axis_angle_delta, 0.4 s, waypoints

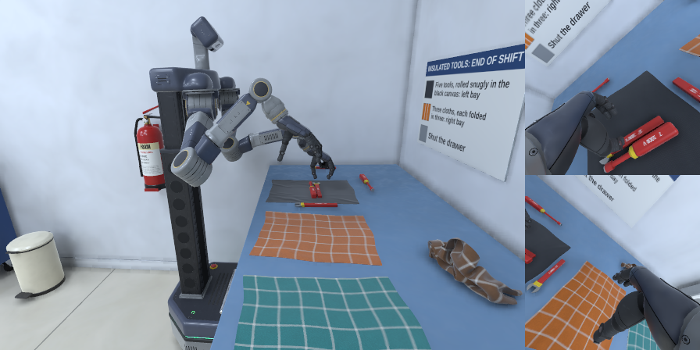R 431 -361 1067, 0 0 -100, 100 0 0, 96, tips 15 -12 123, 21 106 124, 4 106 125, -13 107 122, -28 104 102. L 541 -12 895, 2 1 -100, -100 0 -2, 42, tips 15 -18 124, 24 -76 126, 6 -75 126, -10 -40 66, -21 -39 60. Base. Camera 420 -1226 1282, -12 95 -30, 99 11 -4

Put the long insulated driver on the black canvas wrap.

right position: 0.0 0.0 0.0; rotation: -0.94 -0.33 0.05 0.1
left position: 13.1 7.8 1.0; rotation: -0.06 -1.00 -0.02 3.3; gripper: 5.0; thumb: 0.0 0.4 0.0; index: 0.0 -0.4 0.0; middle: 0.0 -0.4 0.0; ring: 0.0 0.0 -0.1; little: 0.0 0.0 0.0
base: 0.0 0.0 0.0
